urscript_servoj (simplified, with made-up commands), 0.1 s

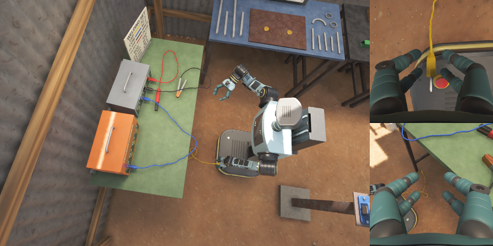R joints 10 39 25 144 86 -97 84, 386 -206 931, 51 61 -60, 77 -64 0, 40, tips 19 -28 131, 19 28 131, -19 28 131, -19 -28 131. L joints -26 -7 -7 72 -15 -38 100, 214 145 304, 17 -1 -99, -7 -100 0, 32, tips 19 24 131, 19 -24 131, -19 -24 131, -19 24 131. Torso joints 513. Base. Camera 588 432 2204, 0 -31 -95, -99 -14 5
right: servoj([0.1762, 0.6857, 0.4336, 2.5082, 1.5040, -1.6952, 1.4743])
right: rq_move(164)
right: set_thumb([0.019, -0.028, 0.131])
right: set_index([0.019, 0.028, 0.131])
right: set_middle([-0.019, 0.028, 0.131])
right: set_ring([-0.019, -0.028, 0.131])
left: servoj([-0.4570, -0.1225, -0.1296, 1.2628, -0.2625, -0.6596, 1.7459])
left: rq_move(182)
left: set_thumb([0.019, 0.024, 0.131])
left: set_index([0.019, -0.024, 0.131])
left: set_middle([-0.019, -0.024, 0.131])
left: set_ring([-0.019, 0.024, 0.131])
set_torso([0.513])
set_base([0.000, 0.000, 0.0000])

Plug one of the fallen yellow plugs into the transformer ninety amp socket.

right: servoj([0.1755, 0.6851, 0.4340, 2.5083, 1.5039, -1.6950, 1.4735])
left: servoj([-0.4056, -0.1255, -0.1165, 1.1478, -0.2708, -0.5969, 1.7583])
left: rq_move(181)
